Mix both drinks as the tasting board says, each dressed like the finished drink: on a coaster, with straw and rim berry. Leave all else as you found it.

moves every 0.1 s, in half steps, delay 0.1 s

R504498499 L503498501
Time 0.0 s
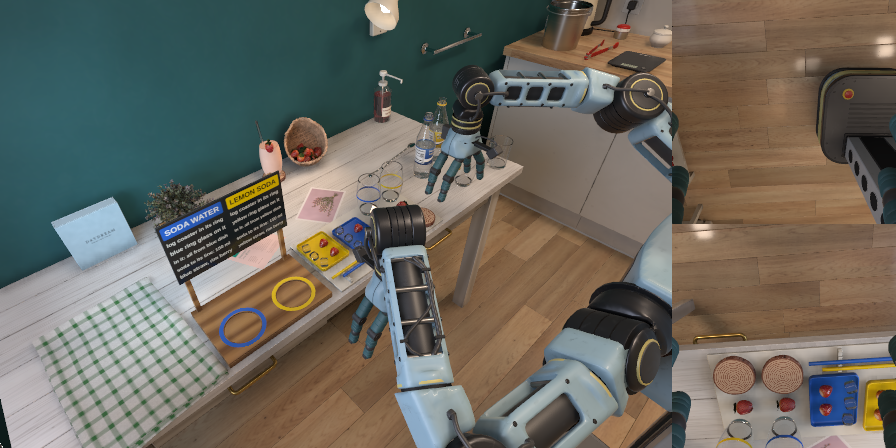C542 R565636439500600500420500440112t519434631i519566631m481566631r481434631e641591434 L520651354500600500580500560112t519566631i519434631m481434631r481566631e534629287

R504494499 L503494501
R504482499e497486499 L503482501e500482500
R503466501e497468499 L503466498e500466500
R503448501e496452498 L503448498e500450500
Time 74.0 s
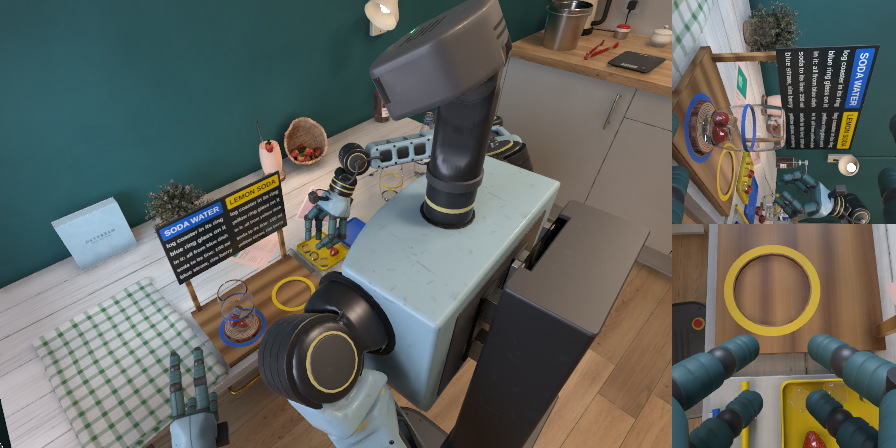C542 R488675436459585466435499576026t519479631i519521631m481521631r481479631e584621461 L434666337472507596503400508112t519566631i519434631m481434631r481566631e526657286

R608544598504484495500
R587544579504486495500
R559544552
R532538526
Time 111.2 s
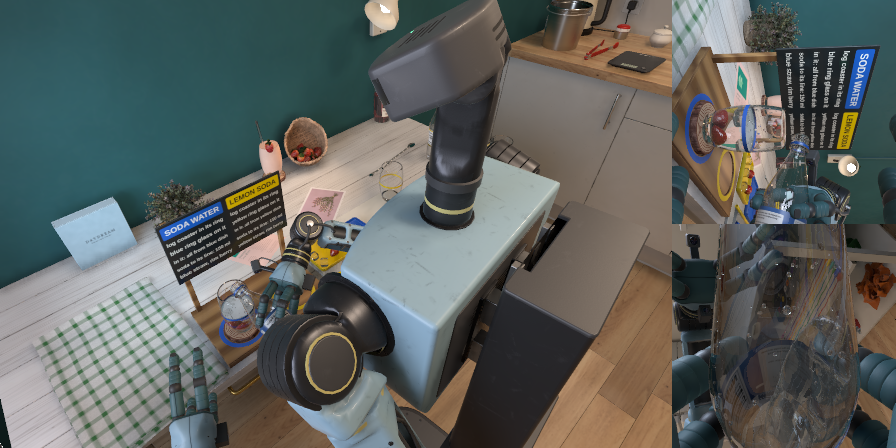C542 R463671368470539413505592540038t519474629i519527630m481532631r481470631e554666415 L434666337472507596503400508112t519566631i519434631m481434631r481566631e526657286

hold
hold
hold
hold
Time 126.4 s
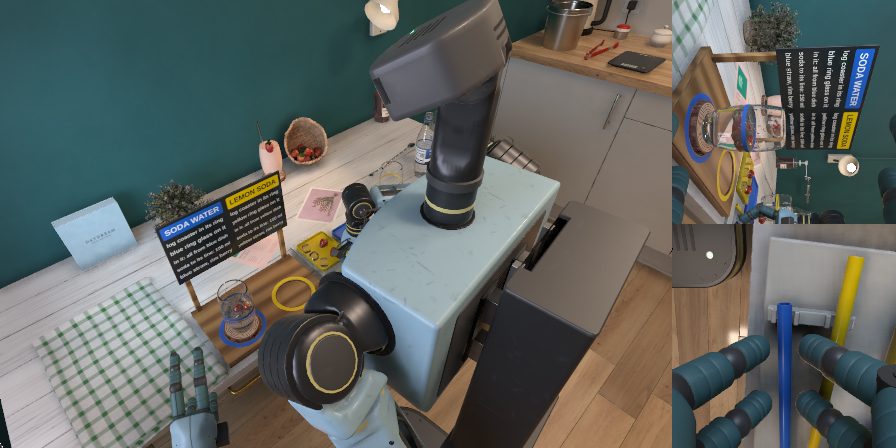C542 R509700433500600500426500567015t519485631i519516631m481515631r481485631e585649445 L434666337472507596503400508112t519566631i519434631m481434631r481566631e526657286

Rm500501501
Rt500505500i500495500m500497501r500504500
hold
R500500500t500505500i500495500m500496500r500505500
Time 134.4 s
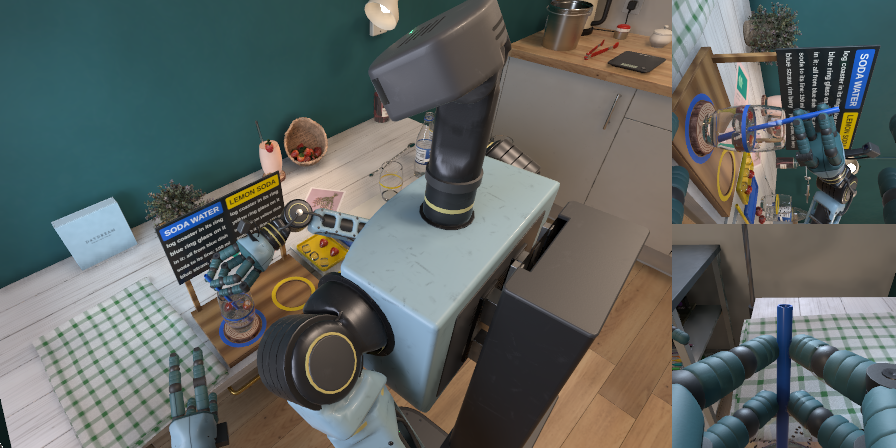C542 R435659387428528437434500575003t519491631i519510631m481509630r481490631e549663420 L434666337472507596503400508112t519566631i519434631m481434631r481566631e526657286

hold
hold
hold
hold
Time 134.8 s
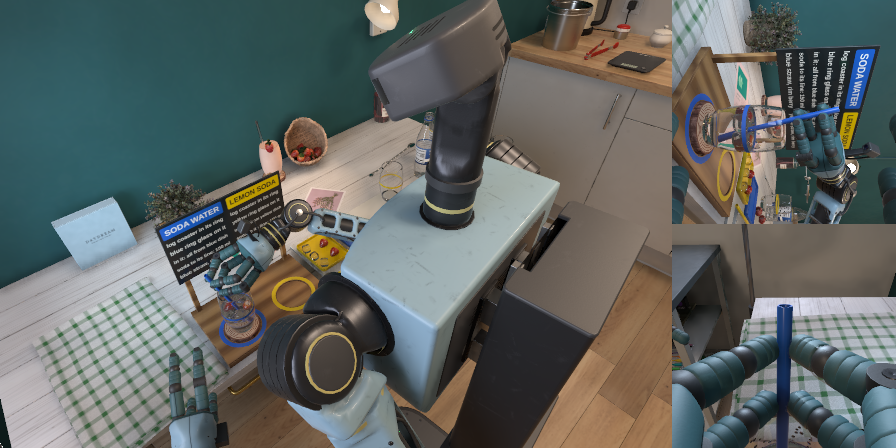C542 R435659387428528437434500575003t519491631i519510631m481509630r481490631e549663420 L434666337472507596503400508112t519566631i519434631m481434631r481566631e526657286

hold
Rt500504498i500492497m500492497r500508497
Rt500502499i500497499m500497499r500503499
Rt500499500i500501500m500501500r500499500
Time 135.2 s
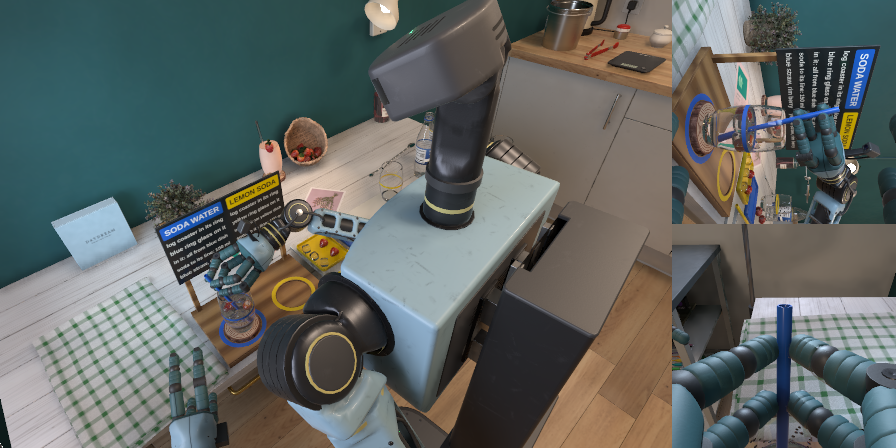C542 R435659387428528437434500575004t519490631i519510631m481509631r481490631e549663420 L434666337472507596503400508112t519566631i519434631m481434631r481566631e526657286

Rt500497500i500503500m500503500r500497500
Rt500495500i500505500m500504500r500495500
Rt500493500i500507500m500507500r500493500
Ri500505500r500495500
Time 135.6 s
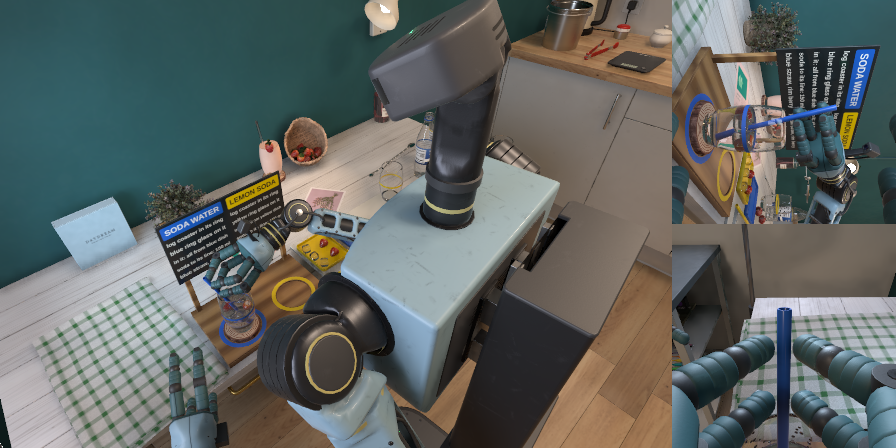C542 R435659387428528437434500575011t519486631i519514631m481513631r481486631e549663420 L434666337472507596503400508112t519566631i519434631m481434631r481566631e526657286

hold
R503500501
R515494512
R531486525t500496500i500504500m500504500r500496500
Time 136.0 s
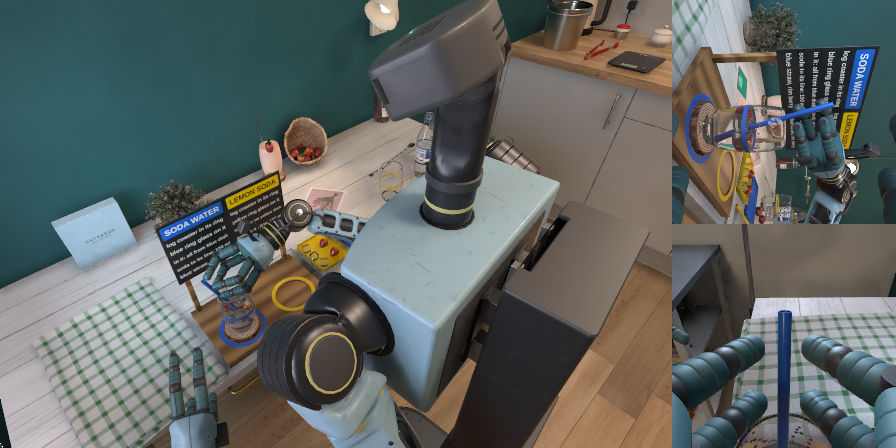C542 R435659387428528437434500575020t519482631i519518631m481518631r481482631e549663420 L434666337472507596503400508112t519566631i519434631m481434631r481566631e526657286

R560468539501500497500t500491500i500510500m500510500r500490500e545504523
R586450548504502492500r500491500e558500536
R607428544510502486500e564492548
R620412535513502479500e558482560
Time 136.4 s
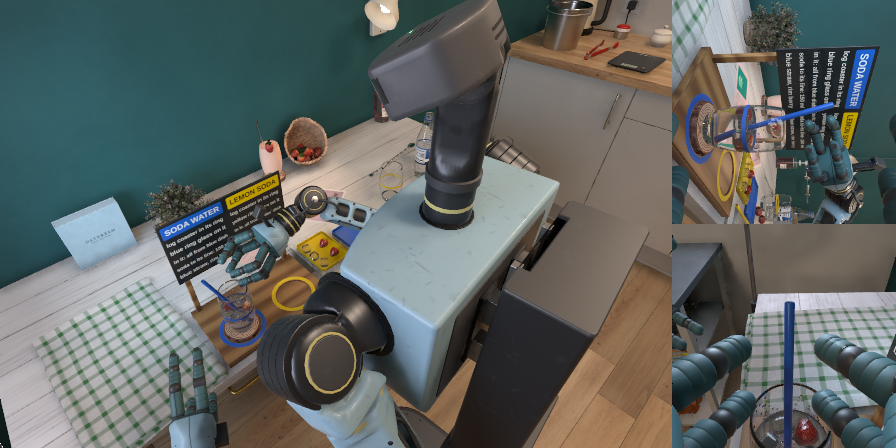C542 R445654394428530438435501576036t519474631i519526631m481526631r481474631e555664423 L434666337472507596503400508112t519566631i519434631m481434631r481566631e526657286

R627404527514504474500t500499500e548472567
R630404528515504473500e540462570
R633420540517504472500e543456567
R633440557517502472500e555452564
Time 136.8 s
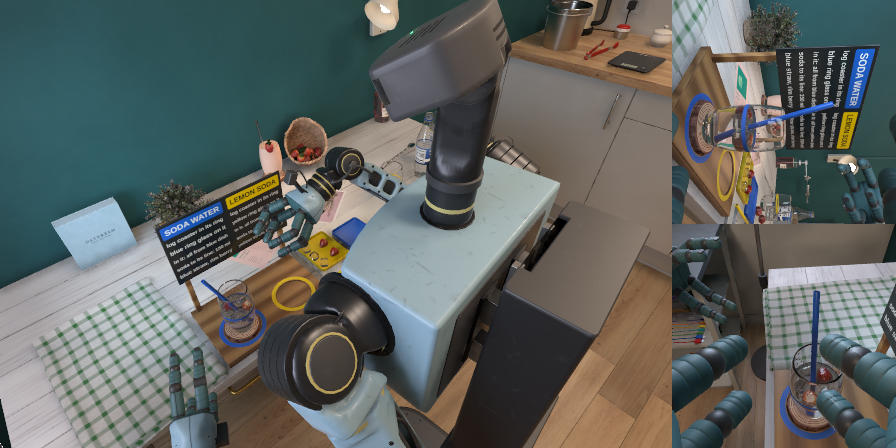C542 R467638400431546443438503578039t519473631i519527631m481527631r481472631e565660434 L434666337472507596503400508112t519566631i519434631m481434631r481566631e526657286

R628476578519504468500e569452555
R617508594521508464500e579454545
R602540605521508464500e586460531
R590560611521508467500e589466514
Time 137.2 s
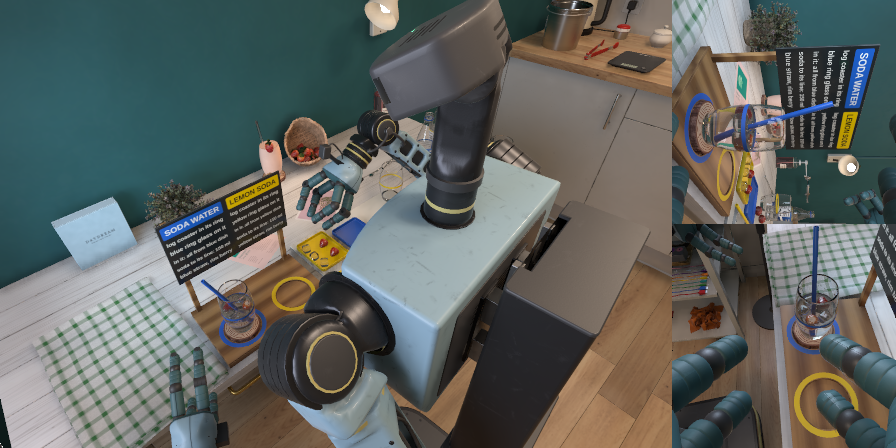C542 R488635414440564452442506581039t519473631i519527631m481528631r481472631e576652443 L434666337472507596503400508112t519566631i519434631m481434631r481566631e526657286

R580572615520508469500e589468503
R576578615520508472500e584468496
R574582616520508472500e575470493
R574582616520508472500e563470493
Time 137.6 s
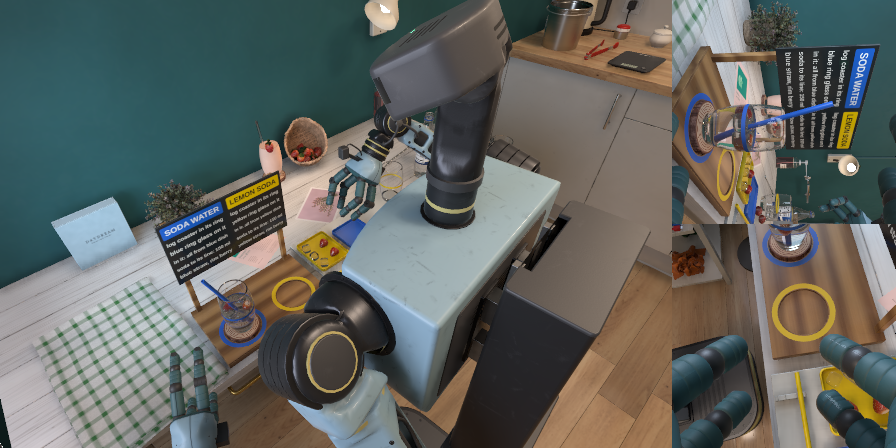C542 R502648433450578463447506584039t519473631i519527631m481528631r481472631e592646445 L434666337472507596503400508112t519566631i519434631m481434631r481566631e526657286

R575582618520508472500e554472495
R575582618520508472500e545472496
R575582618520508472500
R574582616520510472500
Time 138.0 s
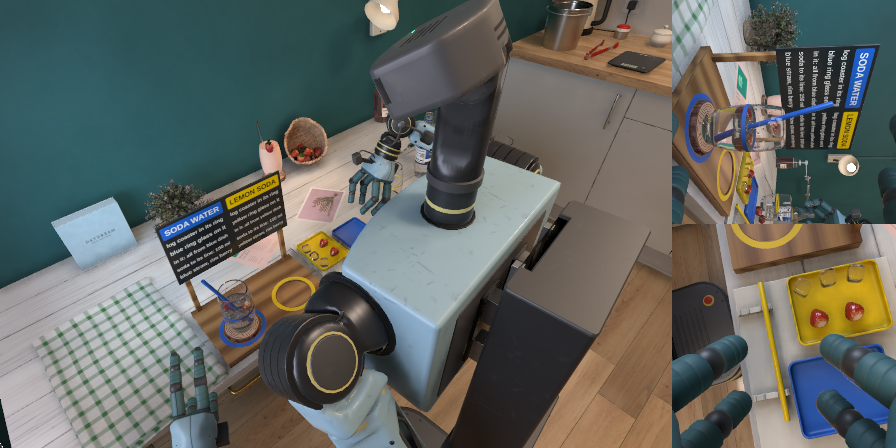C542 R515662454461588473451505587039t519473631i519527631m481528631r481472631e602642443 L434665337472507596503400508112t519566631i519434631m481434631r481566631e526657286

R574582616521510471500
R573582618523510473500
R570578610521508474500e504484509
R562572598519508475500e496494508
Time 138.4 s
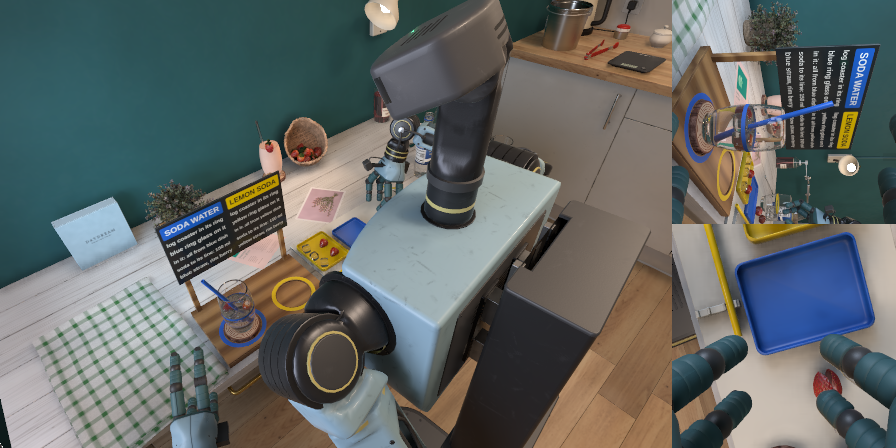C542 R528677474475596485456503590039t519473631i519527631m481528631r481472631e606637444 L434665337472507596503400508112t519566631i519434631m481434631r481566631e526657286

R546562571514506481500
R529554543
R513538520
hold
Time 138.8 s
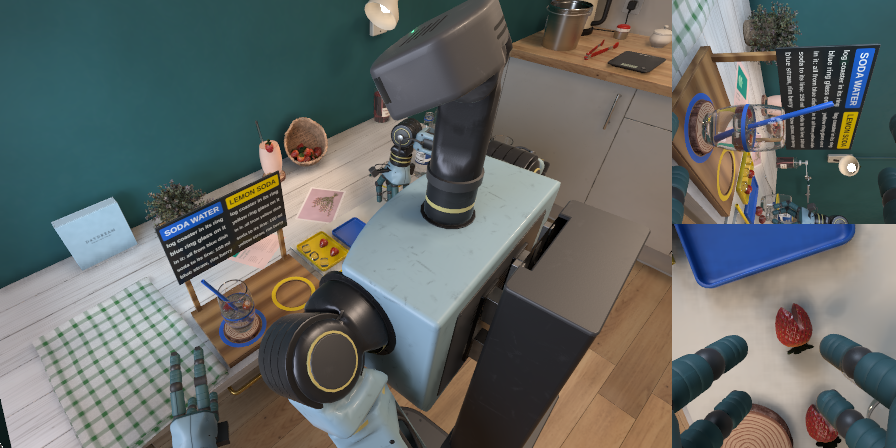C542 R535687486484598492459501591039t519473631i519528631m481528631r481472631e605637445 L434665337472507596503400508112t519566631i519434631m481434631r481566631e526657286

hold
hold
hold
hold
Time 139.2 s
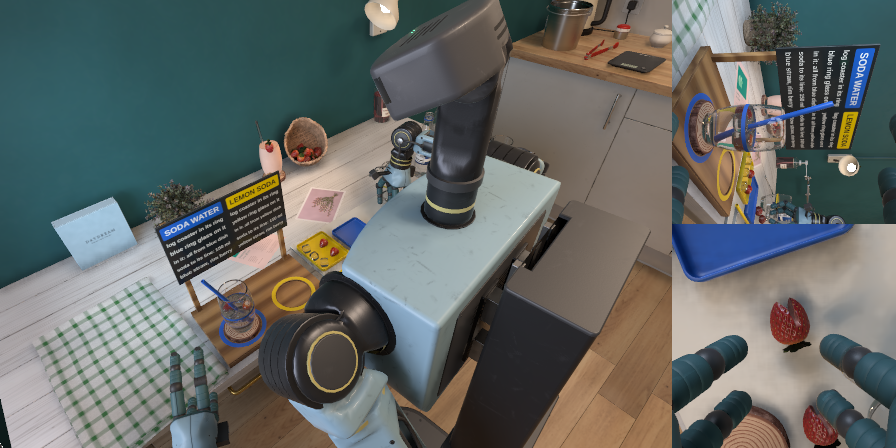C542 R536689487484598492459500591039t519473631i519527631m481528631r481472631e605637445 L434665337472507596503400508112t519566631i519434631m481434631r481566631e526657286

hold
R498498497
hold
hold
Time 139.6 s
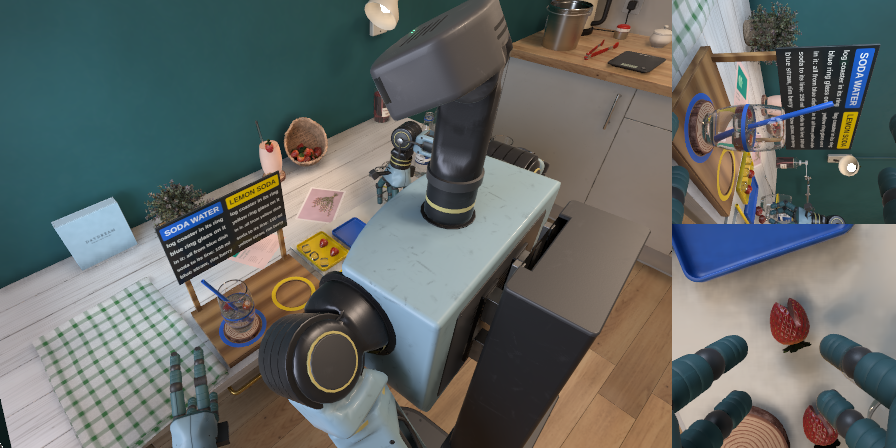C542 R536689487484598493459500591039t519473631i519527631m481528631r481472631e605637445 L434665337472507596503400508112t519566631i519434631m481434631r481566631e526657286

R499500498
hold
hold
R498516501
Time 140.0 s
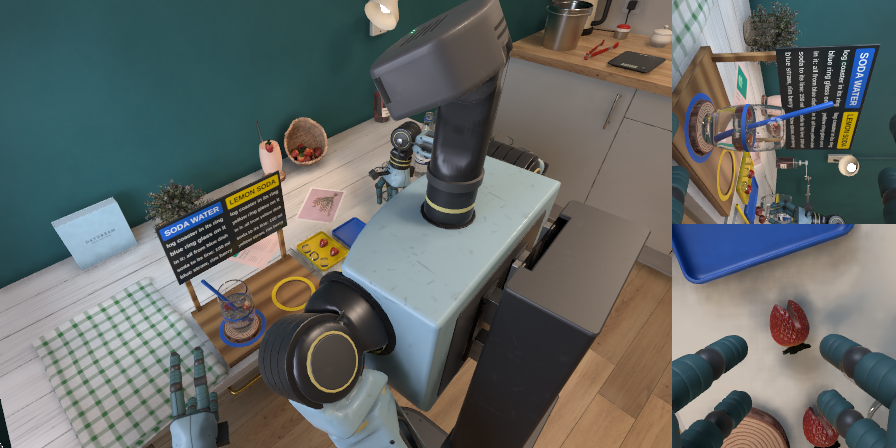C542 R535689487484598493459500591039t519473631i519527631m481528631r481472631e605637445 L434665337472507596503400508112t519566631i519434631m481434631r481566631e526657286

R495534503
R493546504
R494544502
R496538501503502501500
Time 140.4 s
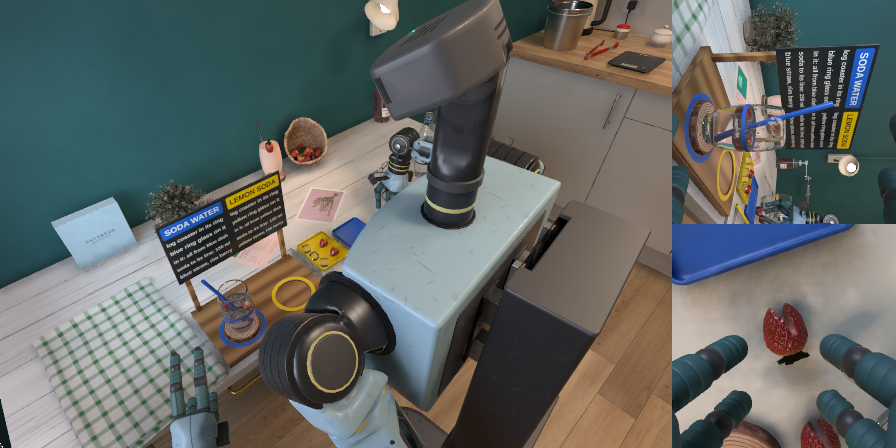C542 R535695487484598492459501591039t519473631i519528631m481528631r481472631e604639444 L434665337472507596503400508112t519566631i519434631m481434631r481566631e526657286

R499532498
R501522497
R501510497500500500500
hold
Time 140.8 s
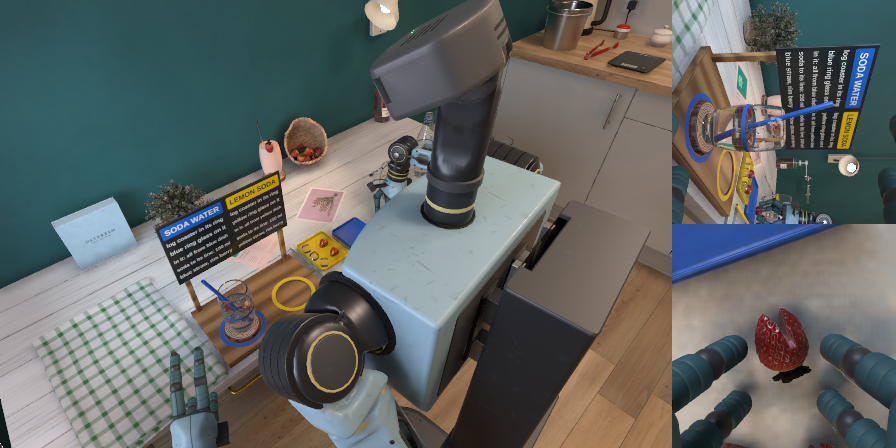C542 R534700487484598493460500592039t519473631i519527631m481528631r481472631e603641444 L434665337472507596503400508112t519566631i519434631m481434631r481566631e526657286

Rt500505500i500494500m500494500r500506500
Rt500502500i500498500m500498500r500502500
Rt500504499i500492498m500493498r500507498
Rt500507498i500489497m500489497r500511497
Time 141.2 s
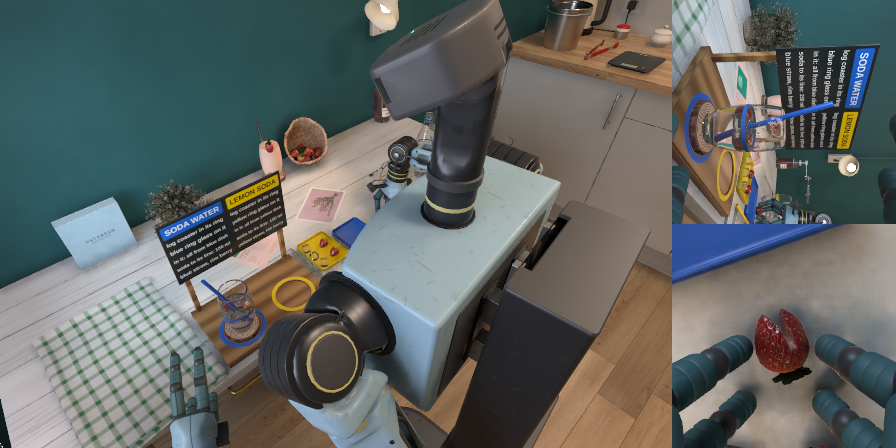C542 R534700487484598493460500592033t519475631i519524631m481525631r481475631e602641444 L434665337472507596503400508112t519566631i519434631m481434631r481566631e526657286

hold
hold
Rt500505499i500493498m500496499r500504499
Rt500506499i500492498m500497500r500503500
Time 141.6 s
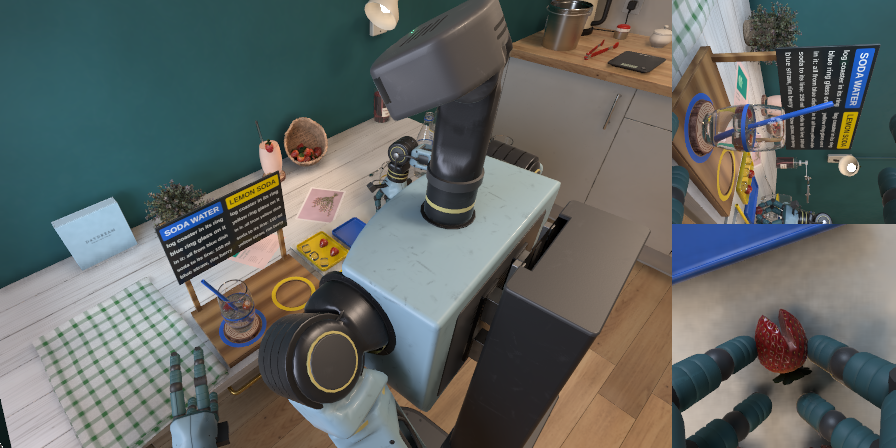C542 R534700487484598493460500592025t519479630i519520630m481515628r481485628e602641444 L434665337472507596503400508112t519566631i519434631m481434631r481566631e526657286

hold
hold
hold
Rt500506499i500491498m500498500r500502500
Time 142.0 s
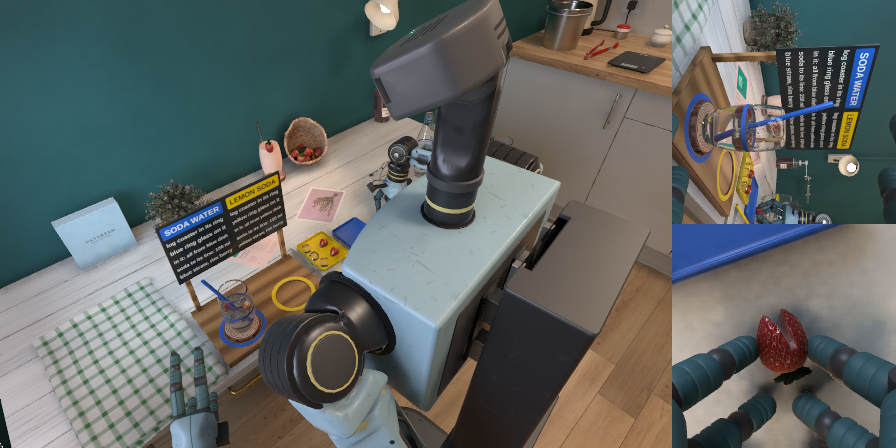C542 R534700487484598493460500592024t519480630i519519630m481512628r481488628e602641444 L434665337472507596503400508112t519566631i519434631m481434631r481566631e526657286

R502494499
R502476499
R498454497e503492505
R486432483497504499500
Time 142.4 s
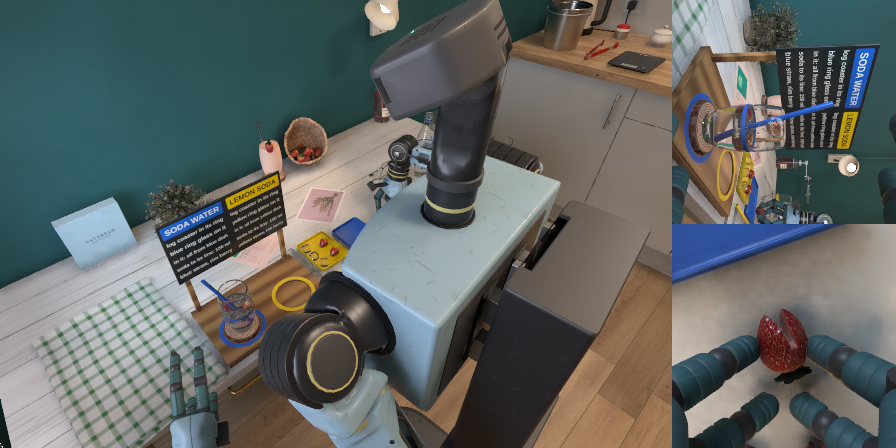C542 R534698487484598493460500592023t519480630i519519630m481511628r481489628e603640444 L434665337472507596503400508112t519566631i519434631m481434631r481566631e526657286

R473422467492510498500
R461432456479528495500
R454450449469544490500
R442464436458556488500
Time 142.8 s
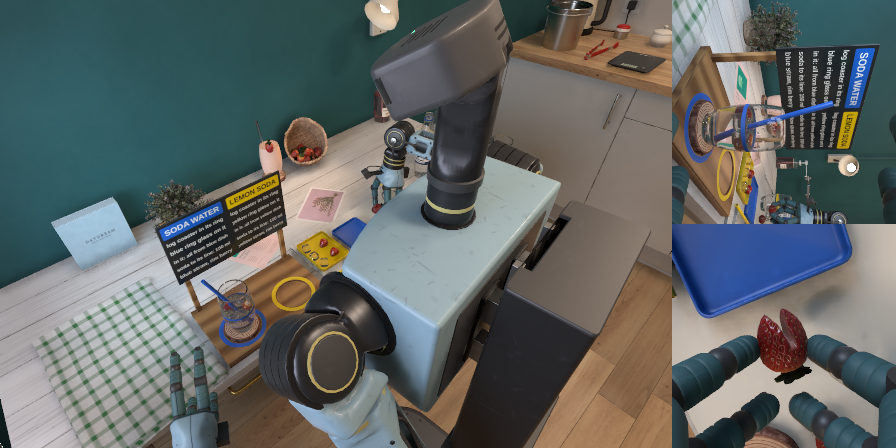C542 R530687482485598488469507595023t519480630i519519630m481511628r481489628e602639446 L434665337472507596503400508112t519566631i519434631m481434631r481566631e526657286

R430466422454562485500e445510518
R422464413452566487500e454494524
R421464409451568485500e461492521
R421464409449568486500
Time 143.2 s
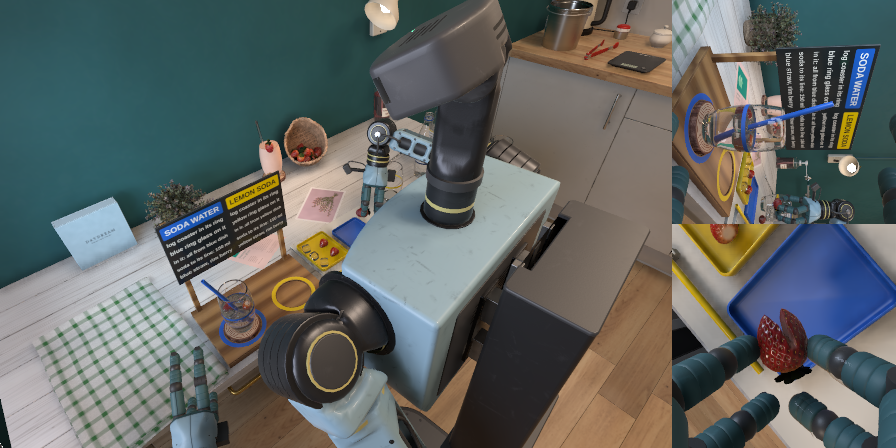C542 R518681469485593468507533594023t519480630i519519630m481511628r481489628e592641449 L434666337472507596503400508112t519566631i519434631m481434631r481566631e526657286

R421464409449568486500
R421464409451568488500
R422466406451568488500
R423466407449568486500
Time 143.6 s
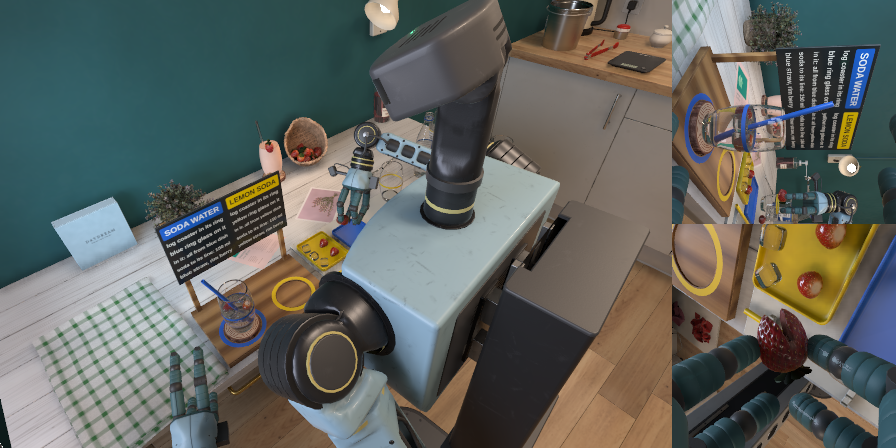C542 R504674453476583450545555570023t519480630i519519631m481511628r481489628e585644449 L434666337472507596503400508112t519566631i519434631m481434631r481566631e526657286

R422466406449568486500
R423464407449568486500e479544461
R423464407452570487500
R425466411452570487500
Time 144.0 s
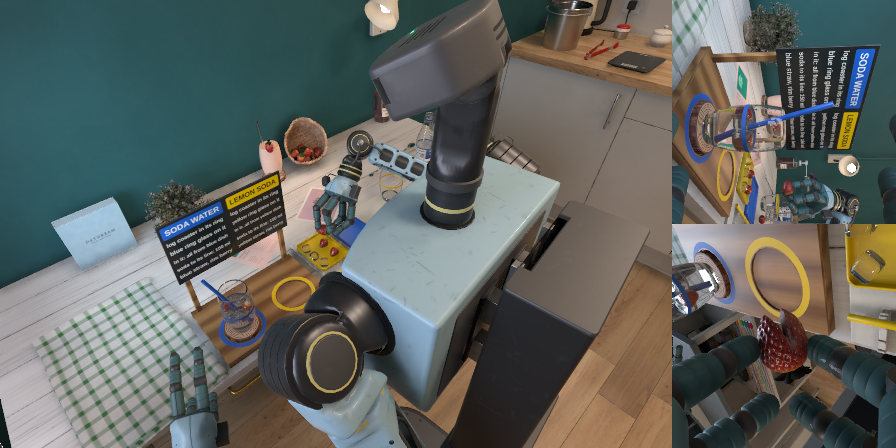C542 R490668437460570440571565528023t519480630i519519631m481511628r481489628e581650445 L434666337472507596503400508112t519566631i519434631m481434631r481566631e526657286

R428468416451568488500
R432472425451566488500
R432472432449560486500
R418470432444550482500e450534454
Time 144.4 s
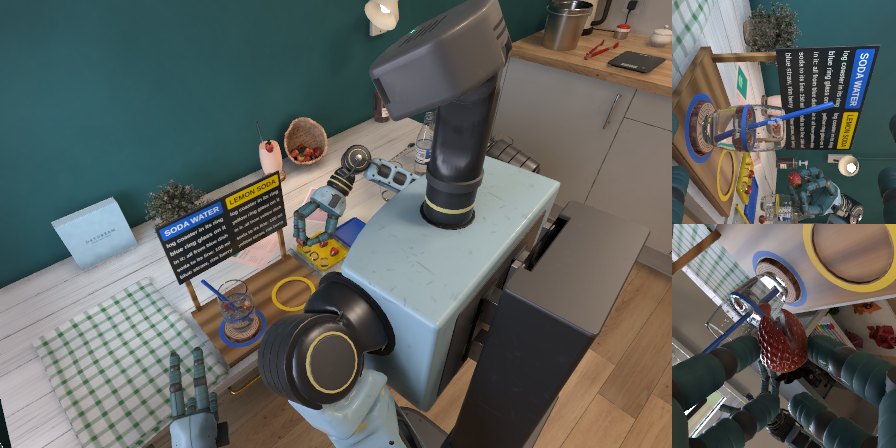C542 R477663423442557442578559480023t519480630i519519631m481510628r481489628e578657437 L434666337472507596503400508112t519566631i519434631m481434631r481566631e526657286

R401466429438540479500e418530454
R389464433431534477500e403524453
R391466439430532475500e405516453
R403470450434528477500
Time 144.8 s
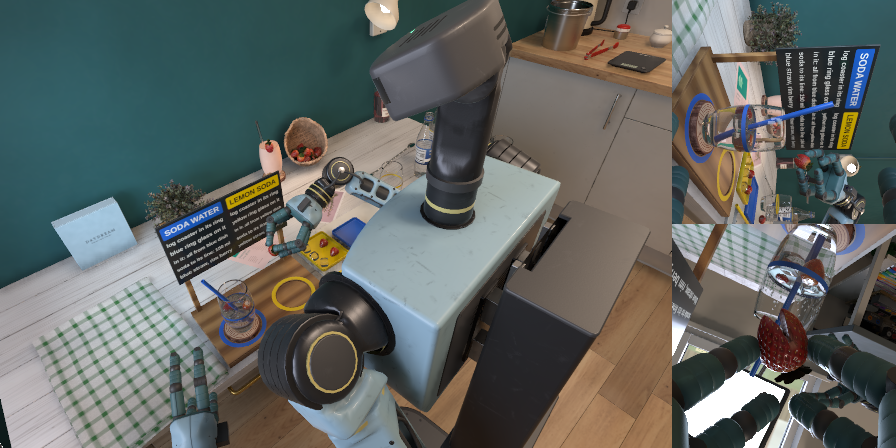C542 R459657411434543438575534443023t519480630i519519631m481510628r481489628e567662430 L434666337472507596503400508112t519566631i519434631m481434631r481566631e526657286

R419476459443526480500
R437486468454522485500
R453494474466518489500
R458508473478510493500
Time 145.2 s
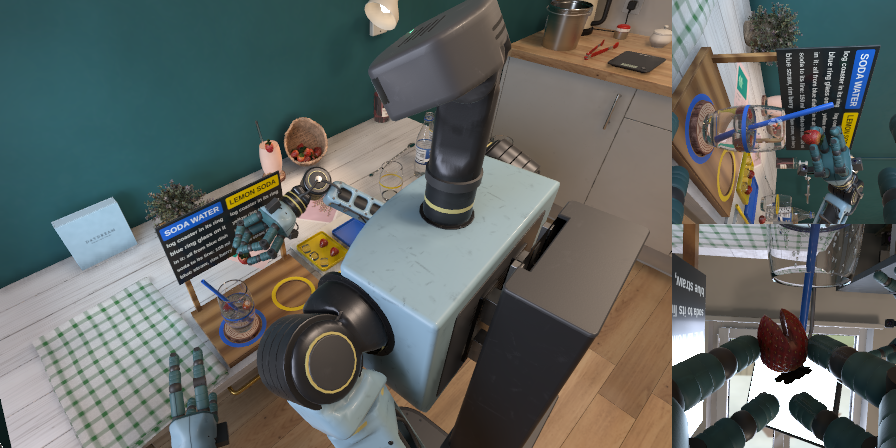C542 R445653404430530436568503427023t519480630i519519631m481510628r481489628e554663423 L434666337472507596503400508112t519566631i519434631m481434631r481566631e526657286

R457518469
R456526467
R465528470
R479518480
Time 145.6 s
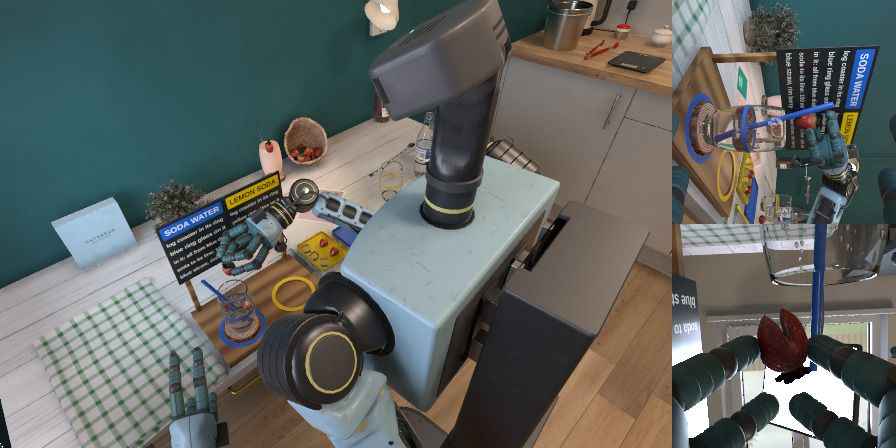C542 R437656399428527436566496425023t519480630i519519631m481510628r481489628e549663419 L434666337472507596503400508112t519566631i519434631m481434631r481566631e526657286

R493508490
hold
R503500501
hold
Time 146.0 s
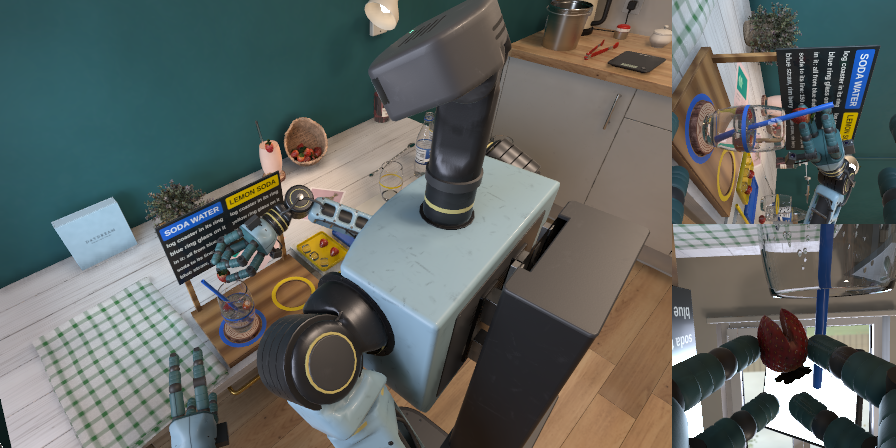C542 R436658397428527436566497425023t519480630i519519631m481511628r481489628e547663417 L434666337472507596503400508112t519566631i519434631m481434631r481566631e526657286

hold
hold
hold
R506498501
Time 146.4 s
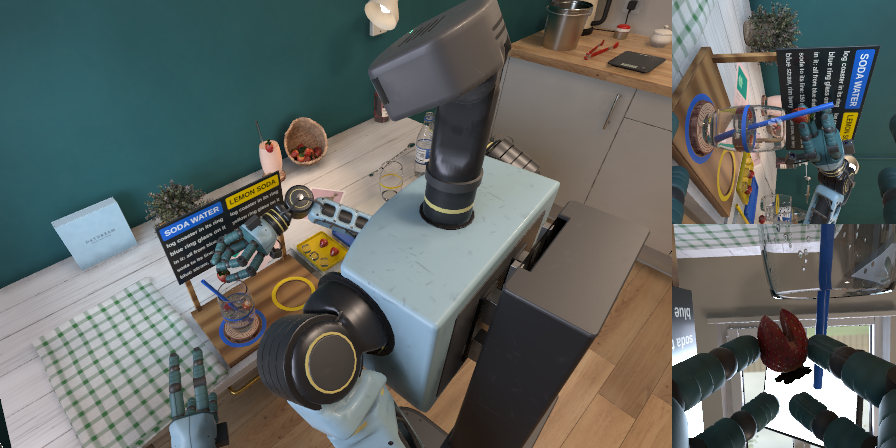C542 R435658397428527436566497425023t519480630i519519631m481510628r481489628e547663417 L434666337472507596503400508112t519566631i519434631m481434631r481566631e526657286

hold
hold
hold
hold
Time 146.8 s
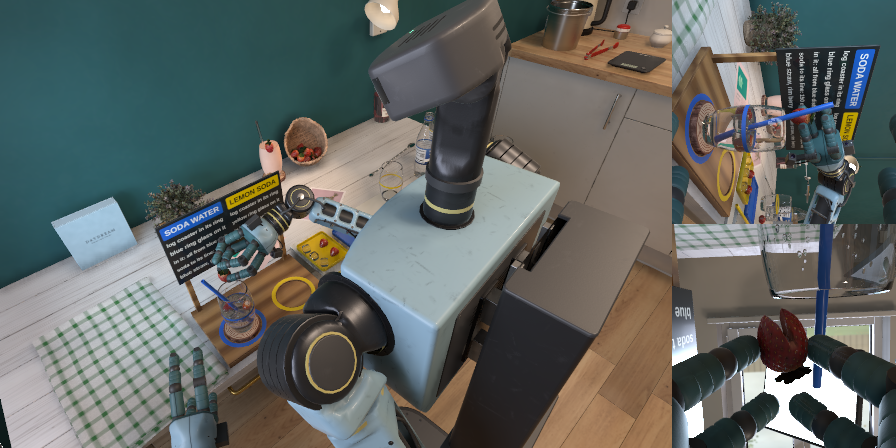C542 R436658397428527436566497425023t519480630i519519631m481511628r481489628e547663418 L434666337472507596503400508112t519566631i519434631m481434631r481566631e526657286

R503502501
R503506501
R501510502
R501510502
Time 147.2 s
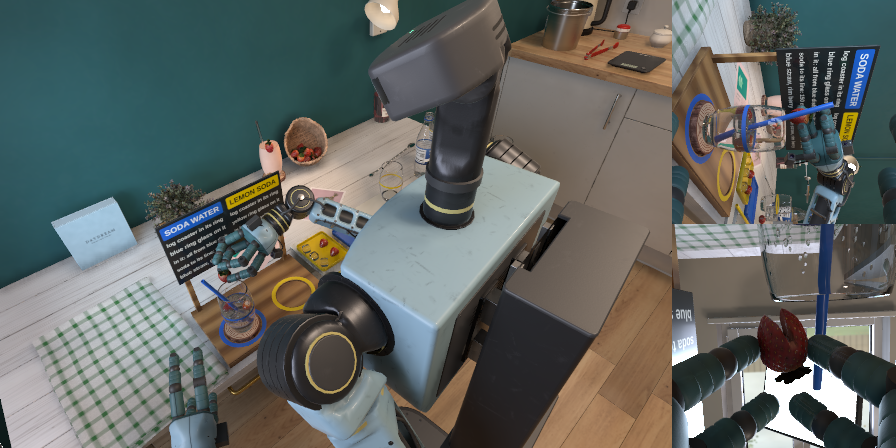C542 R436658397428527436566497425023t519480630i519519631m481511628r481489628e548663418 L434666337472507596503400508112t519566631i519434631m481434631r481566631e526657286

R501510502
R503510501
R503512501
R500512500
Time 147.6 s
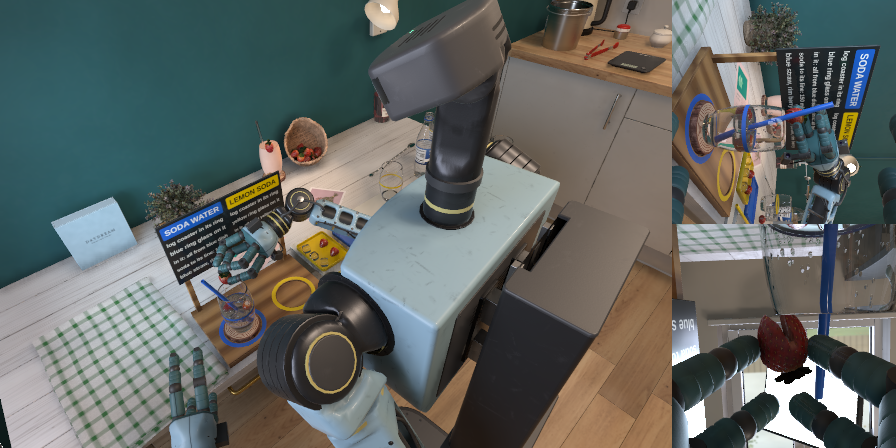C542 R436660398428527436566497425023t519480630i519520631m481511628r481489628e548664417 L434666337472507596503400508112t519566631i519434631m481434631r481566631e526657286

R500512500
R500512500i500490497
R503510501
hold
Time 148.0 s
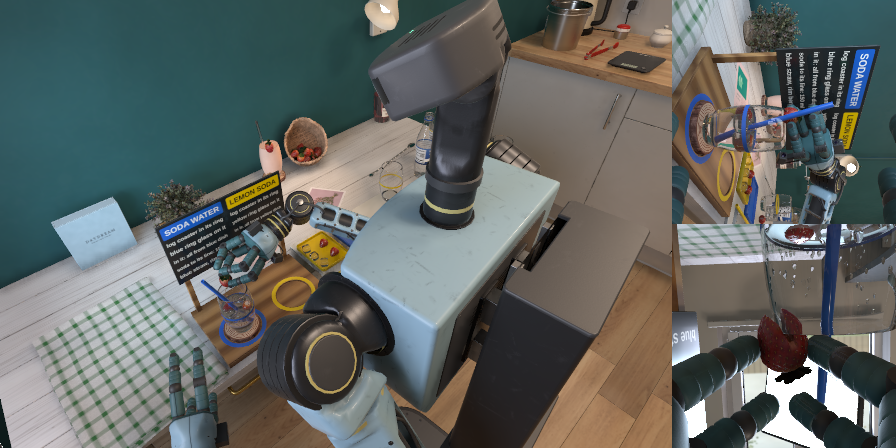C542 R435663398428527436566497425023t519480630i519519631m481510628r481489628e548664417 L434666337472507596503400508112t519566631i519434631m481434631r481566631e526657286

hold
hold
Rt500504499i500493498
Rt500501500i500497500
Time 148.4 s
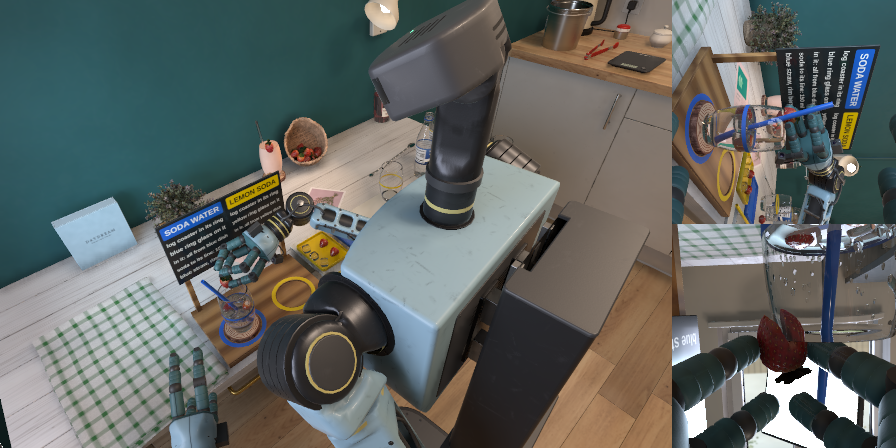C542 R435663398428527436566497425023t518480631i519519630m481511628r481489628e548664417 L434666337472507596503400508112t519566631i519434631m481434631r481566631e526657286

Rt500499500i500501500m500501500r500499500
Rt500497500i500503500m500503500r500497500
Rt500495500i500505500m500506501r500494501
Rt500493500i500507500m500512502r500488502
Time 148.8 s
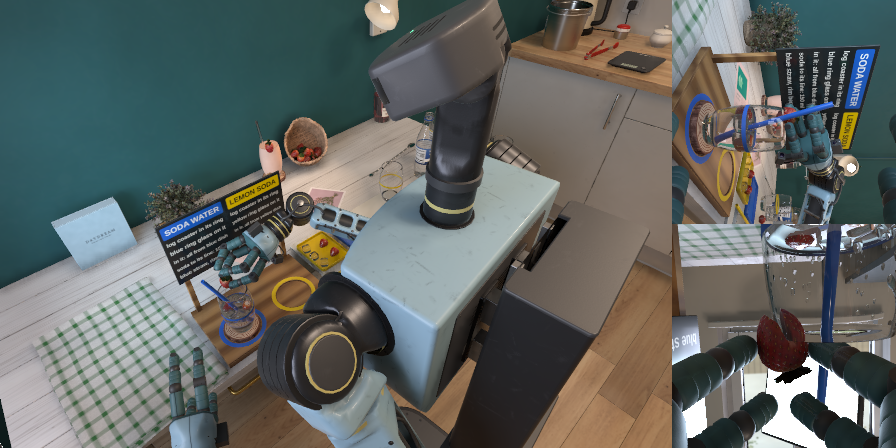C542 R436663398428527436566497425030t518477631i519522631m481513629r481487628e548664417 L434666337472507596503400508112t519566631i519434631m481434631r481566631e526657286

Rt500497500i500504500m500512502r500488502
Rm500510502
R504498502r500494501
R516492513
